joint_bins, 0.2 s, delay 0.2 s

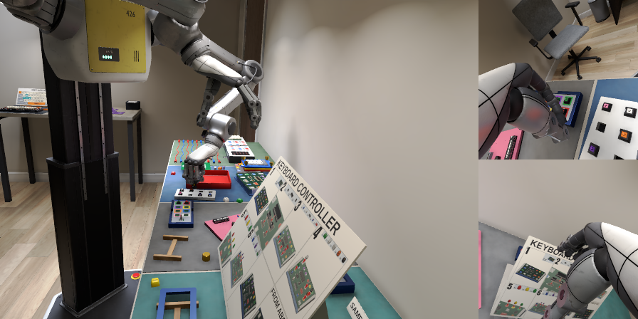R joints 84 58 -83 106 -119 51 -125, 623 -97 355, 5 2 -100, 91 41 6, 104, tips 9 -10 133, 25 112 135, 7 113 135, -11 113 131. L joints 42 57 -97 125 46 -24 -13, 348 114 71, 0 -8 -100, 12 99 -8, 0, tips 19 -44 122, 20 -58 124, 7 -48 69, -11 -45 62. Torso joints 905. Base. Camera 1036 -698 480, -51 81 -28, 84 54 6

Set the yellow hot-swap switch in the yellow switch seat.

128 128 128 128 127 128 129 255 128 128 128 128 128 128 128 128 128 128 128 128 134 104 143 101 194 92 49 0 128 128 128 128 128 128 128 128 128 128 128 128 129 128 128 128
